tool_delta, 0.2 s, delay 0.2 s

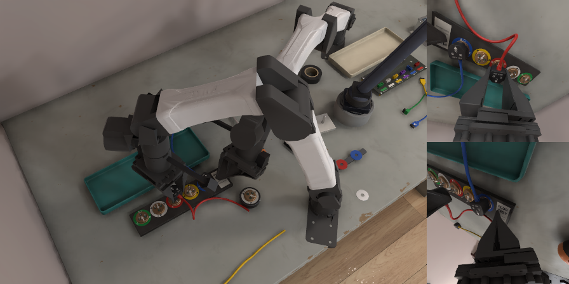R 15 843 485, -30 86 -42, 50 51 70, 0. L -82 810 420, -1 100 0, -65 -1 -76, 30. Camera 864, 0 82 57, 100 0 0

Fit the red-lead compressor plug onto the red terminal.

R500500500 L498503502500500493490
